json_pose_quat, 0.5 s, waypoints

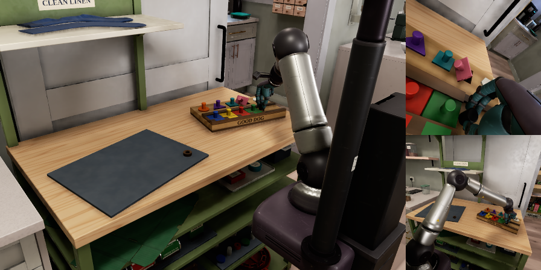R 568 -373 63, 4 -2 -100, 91 -42 4, 16, tips 15 31 123, 24 62 125, 5 62 124, -10 43 56, -22 42 51. Base. Camera -322 758 625, 67 -59 -45, -66 -75 2
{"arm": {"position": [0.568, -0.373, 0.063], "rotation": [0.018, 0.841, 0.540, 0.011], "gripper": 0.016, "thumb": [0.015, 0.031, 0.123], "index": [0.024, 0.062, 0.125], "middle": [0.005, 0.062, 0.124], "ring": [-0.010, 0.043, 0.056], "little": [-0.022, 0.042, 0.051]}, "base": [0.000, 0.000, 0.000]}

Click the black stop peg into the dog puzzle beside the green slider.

{"arm": {"position": [0.568, -0.374, 0.063], "rotation": [0.019, 0.841, 0.540, 0.012], "gripper": 0.032, "thumb": [0.015, 0.023, 0.124], "index": [0.024, 0.070, 0.125], "middle": [0.006, 0.070, 0.125], "ring": [-0.010, 0.041, 0.060], "little": [-0.022, 0.041, 0.054]}}
